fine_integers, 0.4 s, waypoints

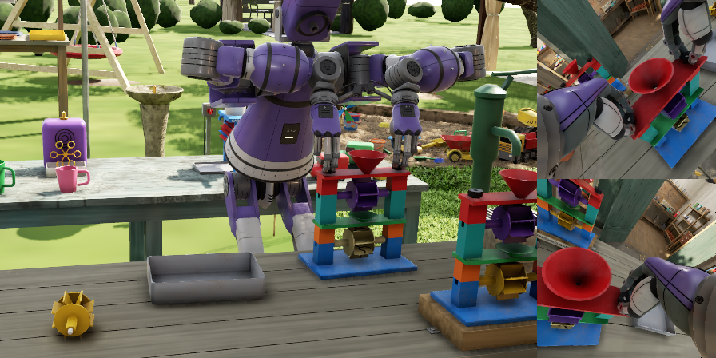R 523 -87 251, 0 0 -100, 95 -33 0, 19, tips 15 30 124, 24 63 125, 6 65 125, -10 40 60. L 523 93 250, 0 0 -100, -95 31 0, 19, tips 14 -29 124, 25 -63 125, 6 -64 125, -10 -40 59. Base. Camera 2098 -791 665, -91 32 -25, 32 95 4
52264,-8661,25103,25570,18247,8,1944,1542,2983,12392,2374,6337,12484,633,6517,12484,-977,4010,6037,52267,9255,25050,18438,-25375,14,1943,1444,-2916,12389,2459,-6335,12499,597,-6381,12525,-991,-4029,5915,0,0,0

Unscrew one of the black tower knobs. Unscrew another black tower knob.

52333,-8689,25100,17790,25922,48,408,1640,4674,11892,2272,5628,12277,633,5757,12182,-978,4126,5735,52290,9228,25046,26079,-17455,43,457,1742,-4620,11887,2279,-5497,12232,599,-5390,12127,-991,-4128,5660,3,-2,3
